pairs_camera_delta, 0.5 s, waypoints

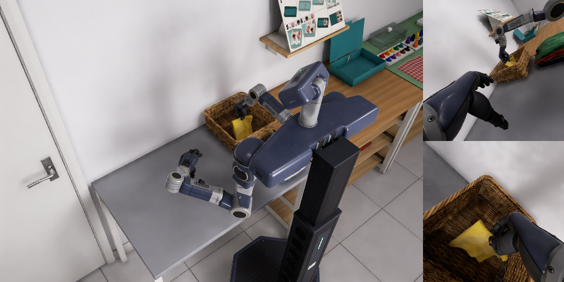R 164 -121 2138, 12 77 63, -67 -41 62, 0, tips 16 46 120, 21 61 124, 4 62 124, -12 59 121, -28 61 109. L -71 115 1822, 17 25 95, -28 94 -20, 96, tips 15 9 124, 21 -103 125, 4 -103 126, -12 -104 122, -27 -100 104. Base. Camera 2389, 0 -69 -73

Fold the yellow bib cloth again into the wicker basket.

R: position x=-4 y=-2 z=+6 rotation rx=-0.3 ry=+0.2 rz=-0.2 thumb thumb_x=+0 thumb_y=+5 thumb_z=-2 index index_x=+0 index_y=-6 index_z=-2 middle middle_x=+0 middle_y=-2 middle_z=-1 ring ring_x=+0 ring_y=+1 ring_z=+0 | L: position x=+0 y=+0 z=+0 grip=-1 thumb thumb_x=+0 thumb_y=+0 thumb_z=+0 index index_x=+0 index_y=+0 index_z=+0 middle middle_x=+0 middle_y=+0 middle_z=+0 ring ring_x=+0 ring_y=+0 ring_z=+0 little little_x=+0 little_y=-1 little_z=-1 | base forward=+0 left=+0 turn_left=+0.0
